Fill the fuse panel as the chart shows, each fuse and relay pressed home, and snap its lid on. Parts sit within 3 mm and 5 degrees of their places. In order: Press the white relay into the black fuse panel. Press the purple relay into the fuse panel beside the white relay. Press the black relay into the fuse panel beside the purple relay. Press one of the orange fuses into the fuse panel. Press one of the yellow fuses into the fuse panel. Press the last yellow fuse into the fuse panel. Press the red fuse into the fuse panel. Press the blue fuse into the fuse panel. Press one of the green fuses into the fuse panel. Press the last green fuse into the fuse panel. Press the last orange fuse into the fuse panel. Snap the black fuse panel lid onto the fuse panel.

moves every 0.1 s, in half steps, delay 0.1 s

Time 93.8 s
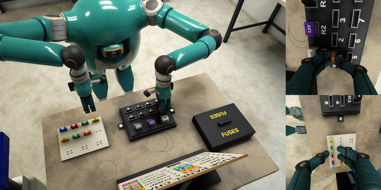C552 R448667369503600493532493406018t500482645i512517646m488517647e372602383 L522688383504599488465512593002t500509644i512490646m488490646e574641440

L498492500
L498492500
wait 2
R500528502 L500502500
R500554502 L498512500
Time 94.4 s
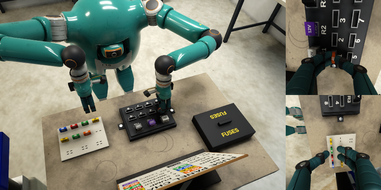C552 R448667369503600493532492406018t500482645i512517646m488517647e372602383 L522687383504599489465512593002t500510644i512490646m488491646e574641439

R500566500e505516489 L498514500
R500566498 L500512500t500474484i500521489m500522489
R500562498 L500504500t500491496i500508497m500508497
R500552500 L500496500t500501500i500499500m500499500
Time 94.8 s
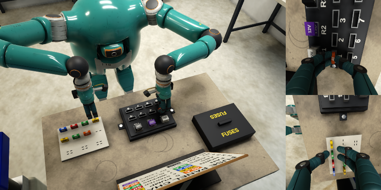C552 R448681370503600493532493406018t500482645i512517646m488517647e374608380 L522687383504599488465513593002t500510644i512490646m488490646e574640440

R500528500500500498500 L500496500t500502500i500498500m500498500
R500508500 L500496500t500503500i500497500m500497500
L498496502t500503500i500496500m500496500
L500494500
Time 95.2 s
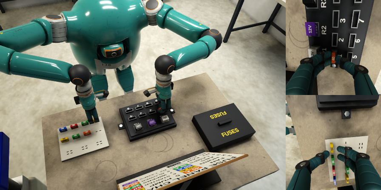C552 R448687369503600493532492406019t500482645i512517646m488517647e374609380 L522687383504599488465512593009t500513645i512487646m488488647e574640439

L502474500m500497500
L506452501t500504500i500496500m500496500
L529438504497500504500t500509500i500491500m500491500
L556438509491500511500i500492500
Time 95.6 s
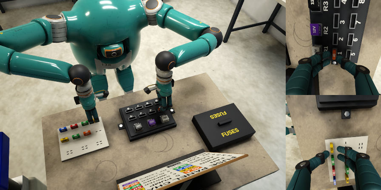C552 R448687369503600493532492406019t500482645i512517646m488517647e374609380 L523679383503599488465512593016t500517645i512483647m488483647e575636441

L582454514488500518500t500507501
L597472516487500522500
L603480517485500522500
L603480515485500522500
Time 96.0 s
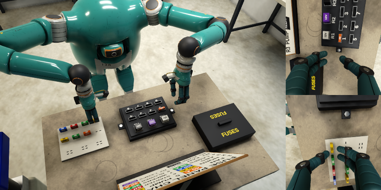C552 R448687369503600493532492406019t500482645i512517646m488517647e374609380 L542670386490597478463517592031t500525646i512476647m488476647e587634462

L599480515485500522500e530490595
L593482514487500522500e521488584
L572486511490500517500e511492555
L549488508493500511500
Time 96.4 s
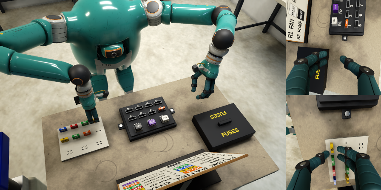C552 R448687370503600493532492406019t500482645i512517646m488517647e374610379 L560666388476592468460520590032t500525646i512476647m488476647e591632476

L525496503497500504500
hold
L500502500
hold
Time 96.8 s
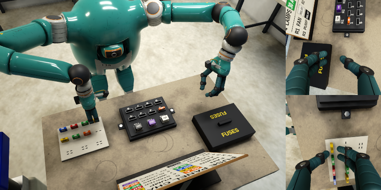C552 R448687369503600493532492406019t500482645i512517646m488517647e374610380 L567664389471589465459522589032t500525646i512476647m488476647e592632481

hold
hold
R502510504498498500500
R505522507496496501500t500503500i500497500m500496500e509502495
R505526505t500504500i500496500m500495500e511502494
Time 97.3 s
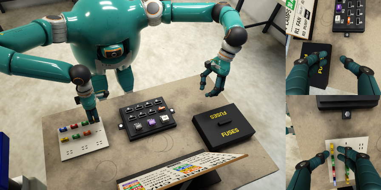C552 R448689370503600492533491406018t500482645i512517646m488517647e375610379 L567664389471589465459522589032t500525646i512476647m488476647e592631481

R502524502t500504500m500495500
R498516500t500504500i500496500m500495500
R500504500t500504500i500496500m500495500
R500500500t500504500i500496500m500495500
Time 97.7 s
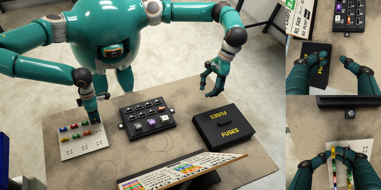C552 R449692370503600491534491406008t500487645i512512646m488511647e376611378 L567664389471589465459522589032t500525646i512476647m488476647e592631481

Rt500499500i500496500m500498500
Rt500507497i500495498m500494497
R500496500t500521489i500485493m500484492
R500474500t500533479i500477487m500475486
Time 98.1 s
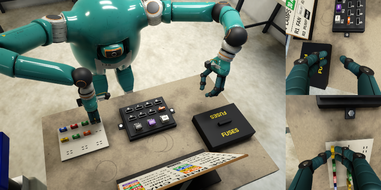C552 R449692370503600491534491406004t500488645i512510646m488509646e376611378 L567664389471589465459522589032t500525646i512476647m488476647e592631481

R504448501t500534476i500474485m500473484
R529438508t500533477m500472484
R559446519t500532478
R584470527e583474487
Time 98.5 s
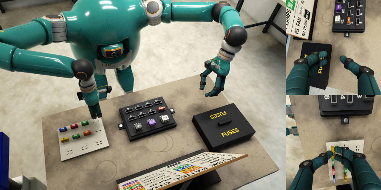C552 R455680372503600491533491406002t500490644i512510646m488509646e380606379 L567664389471589465459522589032t500525646i512476647m488476647e592631481

R599490532
R603500533
R601500533
R603500535e605498503
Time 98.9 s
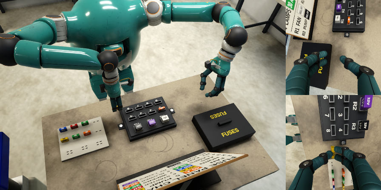C552 R477679379503600491534491406002t500490644i512510646m488509646e403604376 L567664389471589465459522589032t500525646i512476647m488476647e592631481

R603500535500500500500e604498511
R603500533e603504517
R603500533e602508523
R603502533e597510530
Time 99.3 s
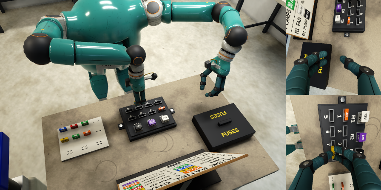C552 R500679387502600491534491406002t500490644i512510646m488509646e427605380 L567664389471589465459522589032t500525646i512476647m488476647e592631481

R597502532
R574512525
R546518516
R521516505
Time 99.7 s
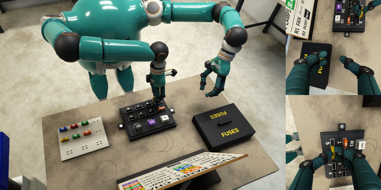C552 R517681392502600491534491406002t500490644i512510646m488509646e443609386 L567664389471589465459522589032t500525646i512476647m488476647e592631481

R506506501502500500500
R500500500
hold
hold
R500506500498498498500
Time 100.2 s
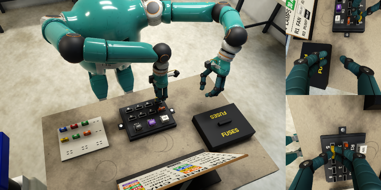C552 R518682392502600492534492406002t500490644i512510646m488509646e444610386 L567664389471589465459522589032t500525646i512476647m488476647e592631481

R502510500496496497500
R502514500t500532479i500473484
R500516500
R500520500
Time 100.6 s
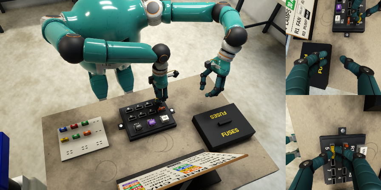C552 R518684392504599490535489407002t500490644i512509646m488509646e444611386 L567664389471589465459522589032t500525646i512476647m488476647e592631481

R500518500
R500518500
R500524500
R500530500
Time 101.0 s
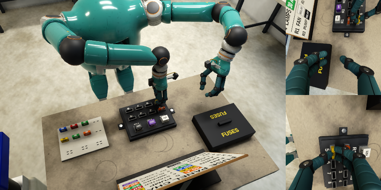C552 R518687392504599490535489407002t500490644i512509645m488509646e444612385 L567664389471589465459522589032t500525646i512476647m488476647e592631481

R498532500t500532478i500474485
hold
hold
R500516498
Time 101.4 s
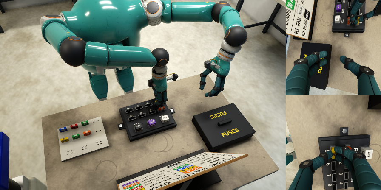C552 R518689392505599490535489407002t500491643i512510645m488509646e444613385 L567664389471589465459522589032t500525646i512476647m488476647e592631481

R500508498
R500500500
R500496500
R500496500
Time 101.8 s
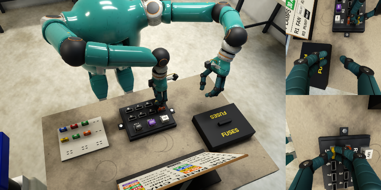C552 R518688392504599490535489407002t500490643i512510645m488509646e444612385 L567664389471589465459522589032t500525646i512476647m488476647e592631481

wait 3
R500498500t500525485i500480490m500478489
R500500500t500509496i500493497m500492497
Rt500499500i500501500m500501500
Rt500498500i500502500m500502500
R498500500t500497500i500503500m500503500
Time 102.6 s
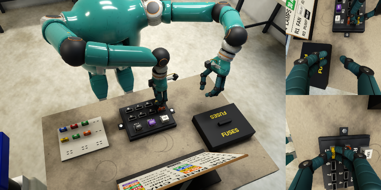C552 R518688392504599490535489407007t500488644i512512646m488511647e444612385 L567664389471589465459522589032t500525646i512476647m488476647e592631481

R498494498t500501500i500499500m500499500
R491476495t500498500i500503500m500503500
R479460491i500502500
R449470476i500503500m500505500e449474480
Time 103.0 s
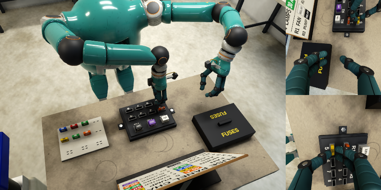C552 R516683391504599490535489407010t500486644i512514646m488513647e441610384 L567664389471589465459522589032t500525646i512476647m488476647e592631481

R418488462t500497501i500503501m500504500e423478470
R406498456t500497501e411484469 Le500498500
R406502456t500497501e410494471
R406500456i500501500e406496476 Le502508500
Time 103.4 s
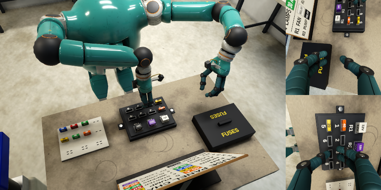C552 R496682382504599490535490407016t500483645i512516647m488517647e422606378 L567665389471589466459521589032t500525646i512476647m488476647e592631481

R408496455500500502500i500501500e409494486
R404504456t500499500e408500490
R407498454
R407500454
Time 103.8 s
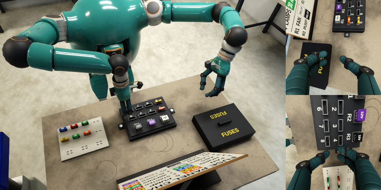C552 R476682373504599491535490407018t500482645i512517647m488517647e401606375 L567664389471589465459522589032t500525646i512476647m488476647e592632481

R406500456500502500500
R406500456
R408500455e416506519
R408500455500500502500e420502524
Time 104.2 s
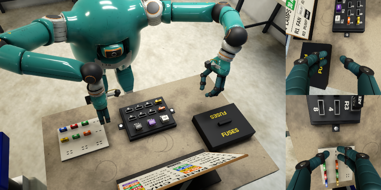C552 R455682363504599491534490407018t500482645i512517647m488517647e380608378 L567664389471589465459522589032t500525646i512476647m488476647e592632481

R408500455e427508526
R405500454e425510530
R408502455e433512531
R408502455e438514532
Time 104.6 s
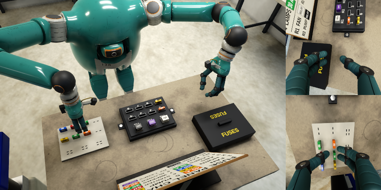C552 R434682353504600491534490407018t500482645i512517647m488517647e363610385 L567664389471589465459522589032t500525646i512476647m488476647e592631481

R414508461500502502500e446512531
R440524471
R472534485
R491526495
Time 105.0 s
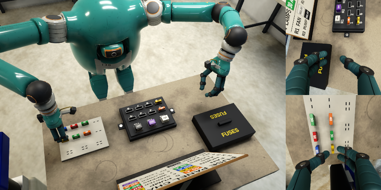C552 R421685347503600491534491406018t500482645i512517647m488517647e356612389 L567664389471589465459522589032t500525646i512476647m488476647e592632481

hold
hold
hold
hold
R502510500
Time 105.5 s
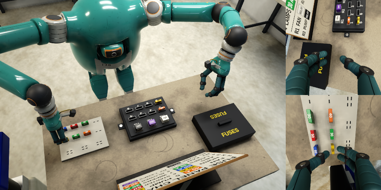C552 R420687347503600491534491406018t500482645i512517647m488517647e356613389 L567664389471589465459522589032t500525646i512476647m488476647e592632481

R502520500t500503500i500496500m500496500
R500524500t500504500i500495500m500495500
R500520500t500504500i500495500m500495500
R500512500t500504500i500495500m500495500
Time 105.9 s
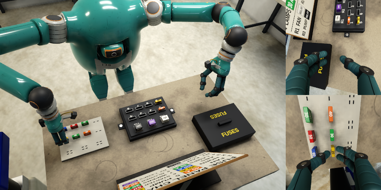C552 R420692347503600491534491406011t500485645i512513647m488513647e356614388 L567664389471589465459522589032t500525646i512476647m488476647e592632481

Rt500504500i500495500m500495500
Rt500504500i500495500m500495500
Rt500501500i500499500m500499500
Rt500513494i500489495m500489495
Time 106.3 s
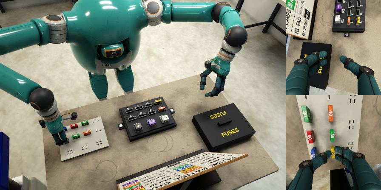C552 R420692347503600491534491406006t500487646i512510647m488510647e356615388 L567664389471589465459522589032t500525646i512476647m488476647e592632481

R500496500t500526484i500479488m500479488
R500474500t500535476i500472483m500472483
R506448501t500533477m500473484
R530440510
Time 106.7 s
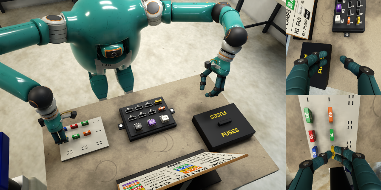C552 R421687347503600491534491406002t500490644i512509646m488509646e356613389 L567664389471589465459522589032t500525646i512476647m488476647e592632481

R557444521t500532478e533472488
R581468530
R595490534
R604500537
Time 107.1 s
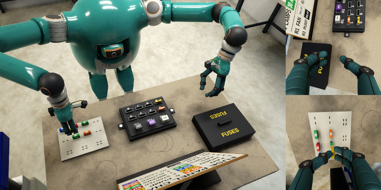C552 R437679353503600491534491406002t500490644i512509646m488509646e367609383 L567664389471589465459522589032t500525646i512476647m488476647e592632481

R604500537e584488467
R602500537e585488473
R601500535e590488478
R601500535e592494482
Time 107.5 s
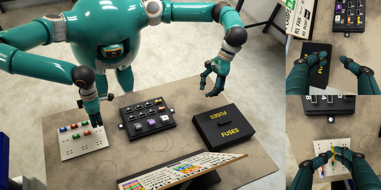C552 R457679360502600491534491406002t500490644i512509646m488509646e381607378 L567664389471589465459522589032t500525646i512476647m488476647e592631481

R601500535e593496488
R600500538e594498494
R600500538e593500500
R599500536e594498508
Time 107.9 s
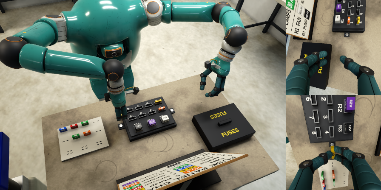C552 R482679369502600491534491406002t500490644i512509646m488509646e408606376 L567664389471589465459522589032t500525646i512476647m488476647e592631481

R601500535
R601498535
R597504534
R572512525
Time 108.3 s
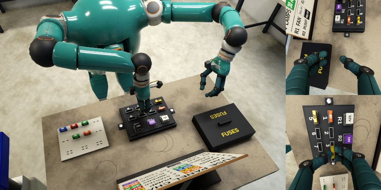C552 R504679376502600491534491406002t500490644i512509646m488509646e430608380 L567664389471589465459522589032t500525646i512476647m488476647e592632481

R544520516
R521514507
R506506501
hold
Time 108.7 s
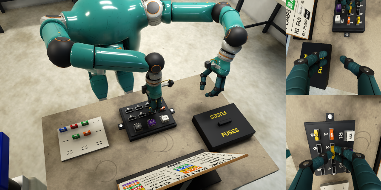C552 R511682379503600491534490406002t500490644i512509646m488509646e436610381 L567664389471589465459522589032t500525646i512476647m488476647e592632481

hold
hold
R500506500500500498500
R500512500
R500516498
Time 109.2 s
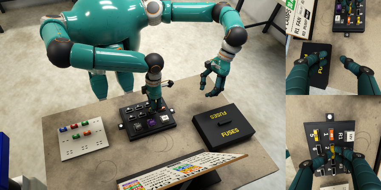C552 R511683379503599491534490406002t500490644i512509646m488509646e435611381 L567664389471589465459522589032t500525646i512476647m488476647e592632481

R500516500
R500518500
R500518500
R500518500
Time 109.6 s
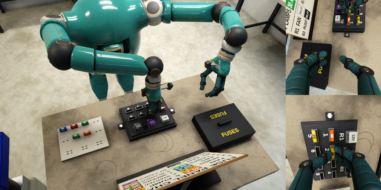C552 R511687378504599490534490406002t500490644i512509646m488509646e436613380 L567664389471589465459522589032t500525646i512476647m488476647e592632481

R500522500e504502501
R498526500t500531480i500472484m500472484e504506499
R498528500
Rt500532479m500473485
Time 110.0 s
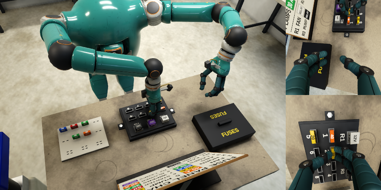C552 R511689378504599490533489406002t500490644i512509646m488509646e436613380 L567664389471589465459522589032t500525646i512476647m488476647e592632481

hold
R498516500
R498508500
R498502500
